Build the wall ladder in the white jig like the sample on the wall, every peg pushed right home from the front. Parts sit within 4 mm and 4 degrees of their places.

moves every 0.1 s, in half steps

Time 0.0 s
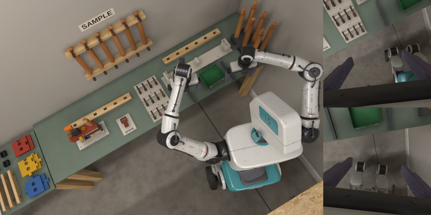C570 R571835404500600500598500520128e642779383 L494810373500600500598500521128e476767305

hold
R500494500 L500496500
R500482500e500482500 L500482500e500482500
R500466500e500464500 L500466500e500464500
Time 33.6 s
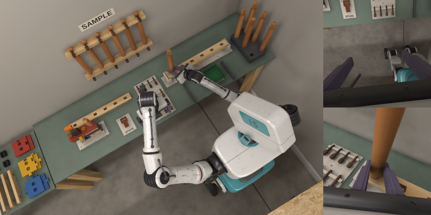C570 R470875444437557552564501577031e576856374 L460789333500600500585500553128e466746263

hold
hold
hold
hold
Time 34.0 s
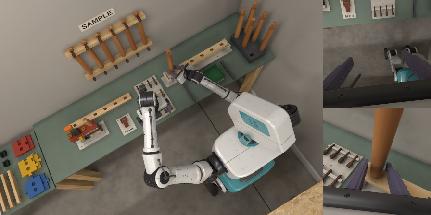C570 R470875444437557552564501577046e576856374 L460789333500600500585500553128e466746263

R507498495
R516496488
R535492478500500500512
R560490468500502500500
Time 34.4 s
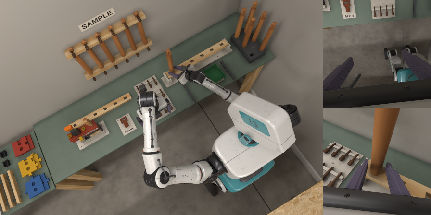C570 R474874442437557552564501577046e579860372 L460789333500600500585500553128e466746263

R581494475
R595502501500504500500
R602506520500506500500
R605508526500508500500
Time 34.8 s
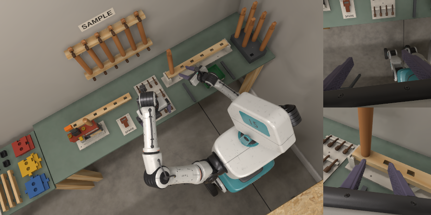C570 R494874440438557554566501575058e593869370 L460789333500600500585500553128e466746263

R605508526498508499500
R604508527498506499500
R605508528500506500500
R604508527501506498500
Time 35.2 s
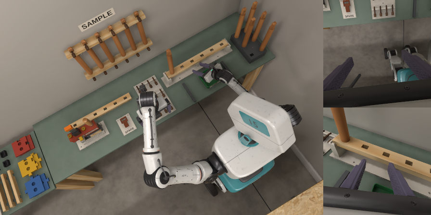C570 R517876446441558557570501572058e610874369 L460789333500600500585500553128e466746263

R602508526501506498500
R602508526500508500500
R604508527500508500500
R604508527500506500500
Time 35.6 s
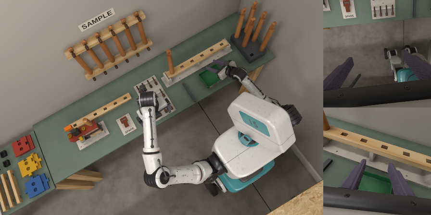C570 R540877451444557560573500568058e627875367 L460789333500600500585500553128e466746263

R604508527500506500500e568496483
R602508526500508500500
R604510524498508499500
R604508527500506500500
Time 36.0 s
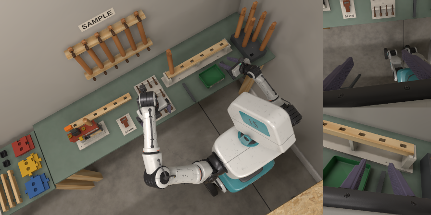C570 R563879457447558562577501564058e642873363 L460789333500600500585500553128e466746263

R604508527500506500500
R602508526500508500500
R602508526501508498500
R605510526500508497500
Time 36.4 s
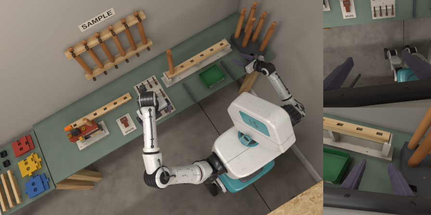C570 R585881463450557565580501561058e656868359 L460789333500600500585500553128e466746263

R605510526498506499500e541480480
R602508526500506500500e536482481
R602508526500508500500
R605508526500508500500
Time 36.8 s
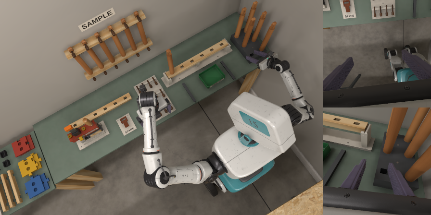C570 R608883468453558567582501557058e665863355 L460789333500600500585500553128e466746263

R601508524501506498500
R595508522501506498500
R578506520500506500500
R553504515
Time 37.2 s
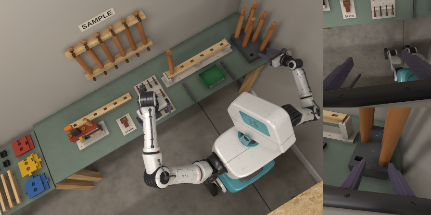C570 R629884473456557569585501553058e670859354 L460789333500600500585500553128e466746263

R530502508
R511502502498502499500
hold
hold
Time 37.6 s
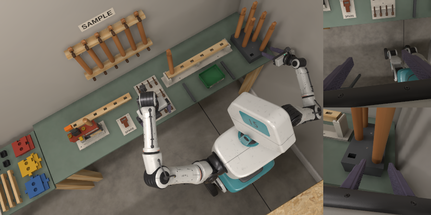C570 R633885474457558569585501552058e671858354 L460789333500600500585500553128e466746263

hold
R491500511
R483498522503500500500
R478498534
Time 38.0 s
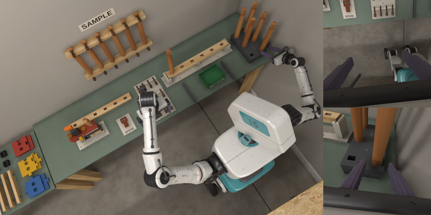C570 R631884476457558569585500552058e670859356 L460789333500600500585500553128e466746263

R476498540
R477498536500502500500
R482500527
R491500516
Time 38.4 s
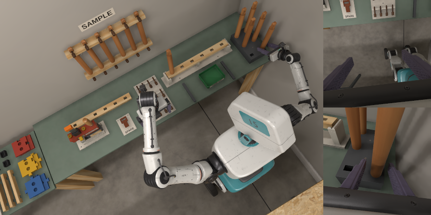C570 R626884484458557570586500552058e667858364 L460789333500600500585500553128e466746263

hold
hold
R500500497500500500460
R498500499500500500460
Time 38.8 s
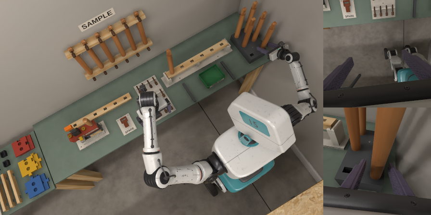C570 R626884485458557570586500552058e667858364 L460789333500600500585500553128e466746263

R500500500500500500460
hold
R500500500500500500460
R500500500500500500469
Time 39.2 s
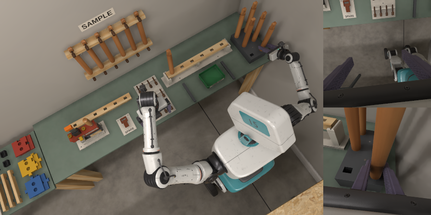C570 R626884485458557570586500552031e667858364 L460789333500600500585500553128e466746263

R500498500
R500486500
R500466500
R500440500
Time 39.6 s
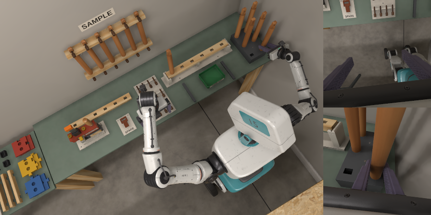C570 R626881485458557570586500552031e668857365 L460789333500600500585500553128e466746263

R496420499
R476414495
R452420488
R429436483
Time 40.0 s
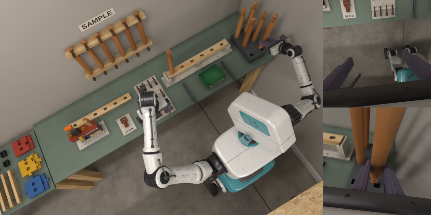C570 R620864483458558570586500551031e670852369 L460789333500600500585500553128e466746263

R410454482e481500528
R399476478502498501500
R394492476
R391500476
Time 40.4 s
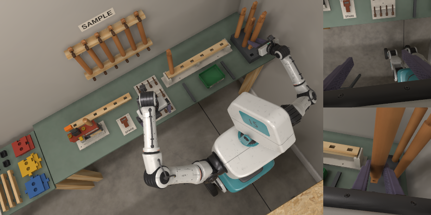C570 R602858480458557570586499552031e664853375 L460789333500600500585500553128e466746263

R391500476
R391500476
R394500476
R394500476
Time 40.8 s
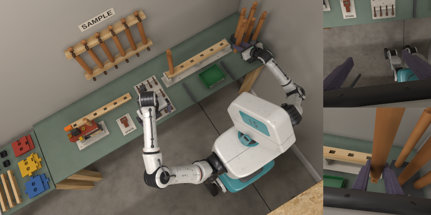C570 R575858474458557570586500552031e652857382 L460789333500600500585500553128e466746263

R392500475
R391500476
R392500477
R394500476
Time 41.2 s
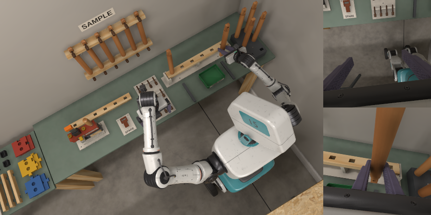C570 R551858469458557570586500552031e633860387 L460789333500600500585500553128e466746263

R394502476
R392500475
R392500475
R394500476
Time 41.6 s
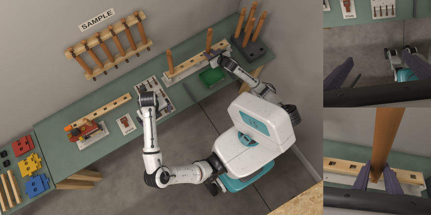C570 R528858464458557570586500552031e613861389 L460789333500600500585500553128e466746263

R394500476
R392500475
R394500476
R398498477
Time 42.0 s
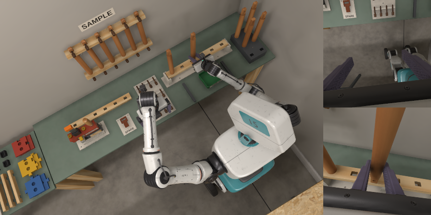C570 R504859458458557570586499552031e594857387 L460789333500600500585500553128e466746263

R406500479
R431500485
R458500490
R483500495
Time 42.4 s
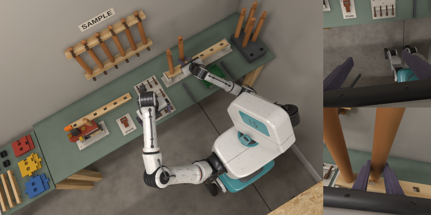C570 R489859455458557570586499552031e581851384 L459789333500600500585500553128e466746263

R496500499
hold
hold
hold
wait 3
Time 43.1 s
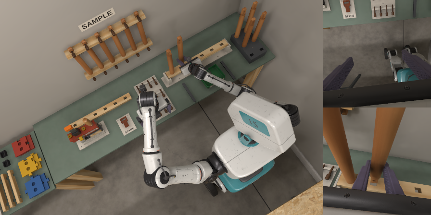C570 R488859455457557570585500552031e581851384 L460789333500600500585500553128e466746263

R504510498
R505520497
R504526498
R500528500
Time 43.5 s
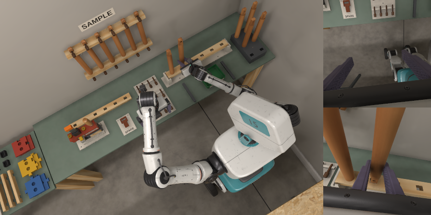C570 R488863455457557570585500552031e582853383 L460789333500600500585500553128e466746263

R500540500
R501554498
R501548498
R501536498498500499500
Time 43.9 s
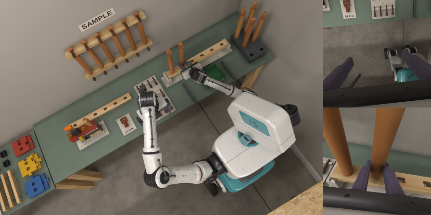C570 R488873455457556571585500552031e584857381 L460789333500600500585500553128e466746263

R501520498
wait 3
R501500498498500499515
hold
hold
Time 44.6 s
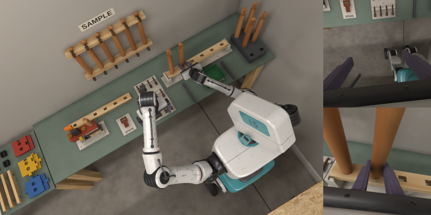C570 R488875455457557570585500552031e584857381 L460789333500600500585500553128e466746263

hold
hold
hold
R501500498
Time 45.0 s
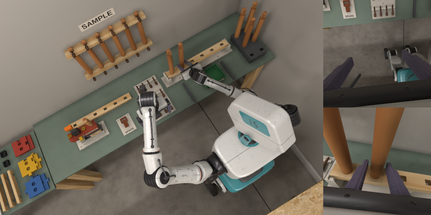C570 R488875454457557570585500552046e584857381 L460789333500600500585500553128e466746263

R508498488
R520496475500500500512e523516498
R543492463
R567492463
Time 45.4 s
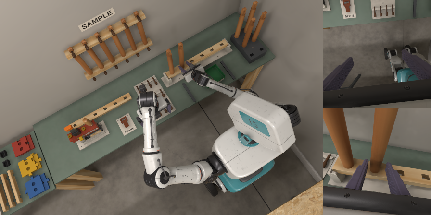C570 R493874449457557570585500552046e589861380 L460789333500600500585500553128e466746263

R587500489
R599508520
R605512538
R603510540500502500500
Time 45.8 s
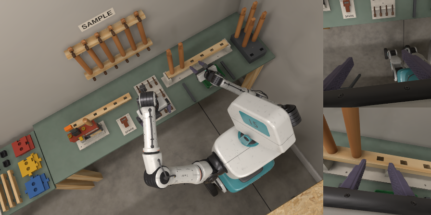C570 R511875450457557570585500552058e607867380 L460789333500600500585500553128e466746263

R603510540e591502508
R605510538e593496507
R605510538e591492502
R603512537500502500500e589488498
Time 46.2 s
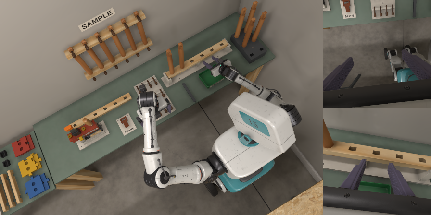C570 R537877459458557570586500552058e628867381 L460789333500600500585500553128e466746263

R602510539
R602510539
R603510537501502498500
R605512538
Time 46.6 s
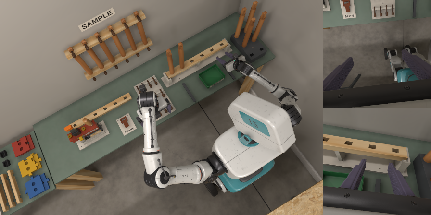C570 R557879467458557571586500551058e647862379 L460789333500600500585500553128e466746263

R605512538498502499500
R603510537
R603510537
R602510539
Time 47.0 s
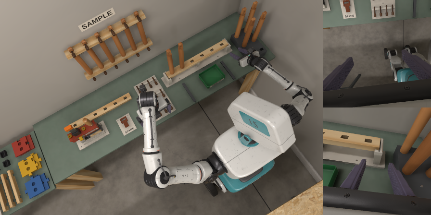C570 R582882476459558571587500550058e663853376 L460789333500600500585500553128e466746263

R599510536500502500500
R590510534
R568508525
R542504516
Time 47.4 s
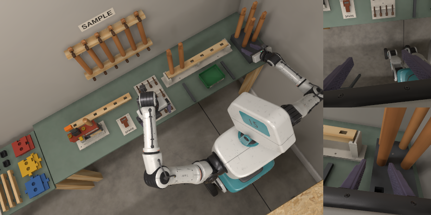C570 R600883483459558571587500550058e673843375 L460789333500600500585500553128e466746263

R520502507
hold
hold
hold
hold
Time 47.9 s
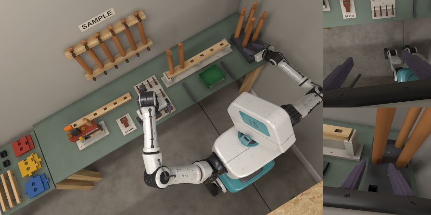C570 R604884484460558571587500549058e675842375 L460789333500600500585500553128e466746263

hold
R498502499
hold
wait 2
R494500510
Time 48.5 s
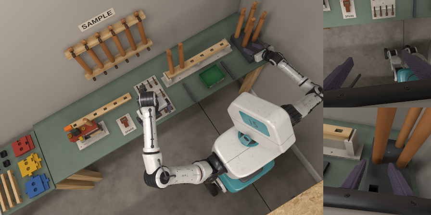C570 R604884484460558571587500549058e674842375 L460789333500600500585500553128e466746263

R486500522
R480502535
R476502543501502498500
R478502537
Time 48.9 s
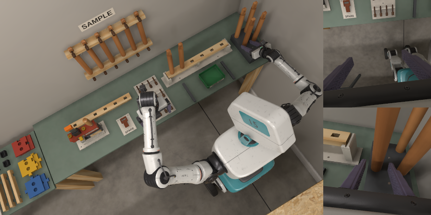C570 R600884491460558571587500549058e668845380 L460789333500600500585500553128e466746263

R483500528
R492500515
hold
R500500500
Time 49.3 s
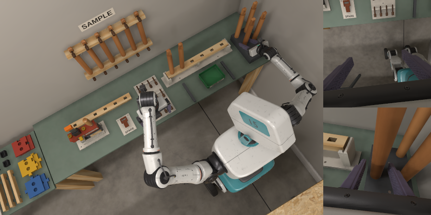C570 R597885495461558572587499549058e664846383 L460789333500600500585500553128e466746263

R500498500500500500460
R500500500500500500460
R500500500500500500460
hold
R500500500500500500460
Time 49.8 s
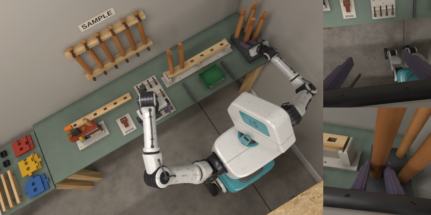C570 R597884495461558572587499549032e664846383 L460789333500600500585500553128e466746263

R500500500500500500490
R500498500500500500490
R500486500500500500490
R500470500
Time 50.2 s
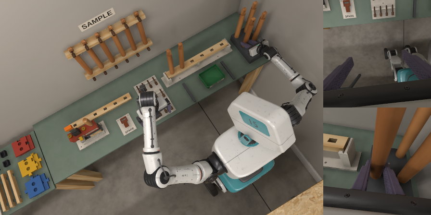C570 R597883495461558571587499549031e664846383 L460789333500600500585500553128e466746263

R500444500
R496426499
R484418494
R465422488
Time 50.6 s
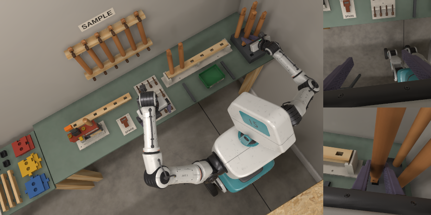C570 R596869494461558572587499549031e666841385 L460789333500600500585500553128e466746263

R442434481
R420448476
R409468471
R403488468
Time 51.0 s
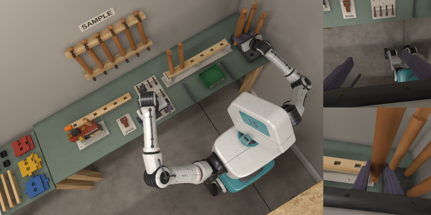C570 R577858488461558572588499548031e657843391 L460789333500600500585500553128e466746263

R400500468
R399502467502498501500
R400500466
R401500467
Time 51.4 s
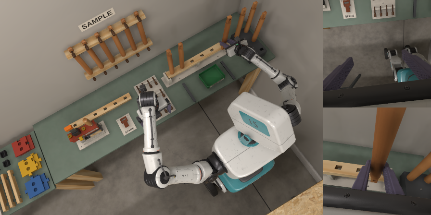C570 R555858481460557572587499549031e642849395 L460789333500600500585500553128e466746263

R400500468
R400502468
R401502467
R403502465
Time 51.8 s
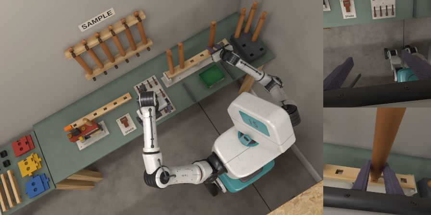C570 R533859474460557572587499549031e624852396 L460789333500600500585500553128e466746263

R401500467e421496502
R401500467
R406500468
R416500472
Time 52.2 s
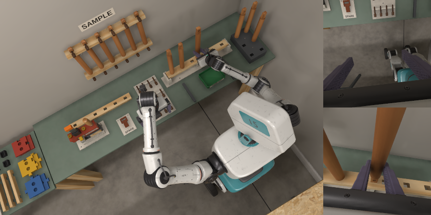C570 R512859467460557572587499549031e606851396 L460789333500600500585500553128e466746263

R439500479
R462500486
R484500494
hold
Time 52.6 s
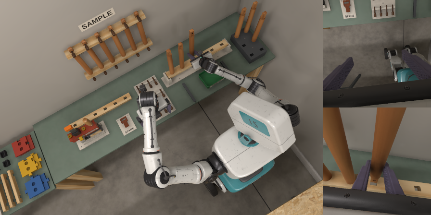C570 R505859465460557572587499549031e598850394 L460789333500600500585500553128e466746263

R500498500
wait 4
R502498501
hold
hold
hold
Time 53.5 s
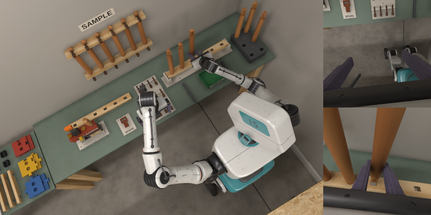C570 R505859465460557572587499549031e598850394 L460789333500600500585500553128e466746263

R503510497
R502522494
R501528496
R500530497
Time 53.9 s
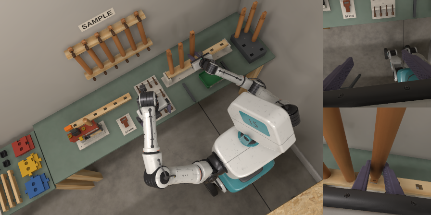C570 R506863464460557572587500549031e599852393 L460789333500600500585500553128e466746263

R500540500498500499500
R500550500
R501548498
R501538498
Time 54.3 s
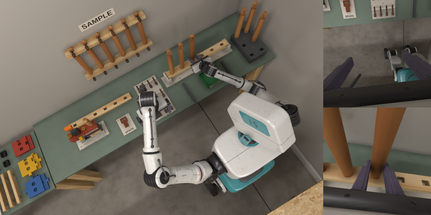C570 R506872464460558571587499549031e600855391 L460789333500600500585500553128e466746263

R501522498
hold
hold
R498500499499500502515
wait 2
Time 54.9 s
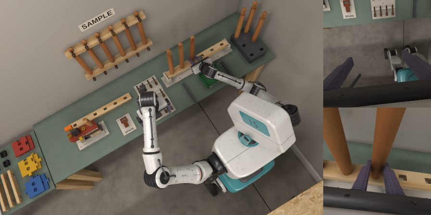C570 R506875464460557571587500549031e600856390 L460789333500600500585500553128e466746263

hold
hold
hold
R505498494
